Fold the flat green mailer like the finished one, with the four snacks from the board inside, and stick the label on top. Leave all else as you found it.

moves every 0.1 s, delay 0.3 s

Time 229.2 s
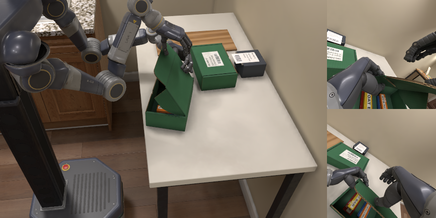C546 R514681507511599500599489502055t511511625i521581625m504581625r488582621l473584609e453695471 L522706512505525403400505496003t506470623i520456621m504447623r488438621l472414610e418717557

R487509505501500495500t507494500 Lt520469487i499506497
R489512500501500497500
R491513498
R493511498500500499500t505494500
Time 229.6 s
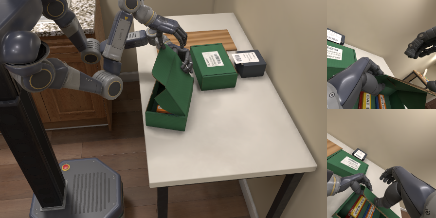C546 R511680515523597499597477500055t513511624i521581625m504581625r488582621l473584609e450696472 L522707512505522403400505496004t507470623i520456621m504447623r488438620l472414610e418717556

R495508498 Lt521468486i502505497r499505498
hold
Rt501493501
Li499506497r500505499
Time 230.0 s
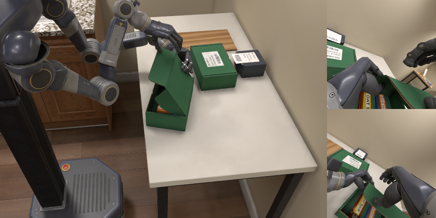C546 R507684514526597500597474500054t517512624i521581625m504581625r488582621l473584609e446701470 L522707512505522403400505496004t507470623i518456621m504447623r488438620l472414610e418717556

Rt499494500
hold
R499501499t498495500
R499504497500501500500t498495500
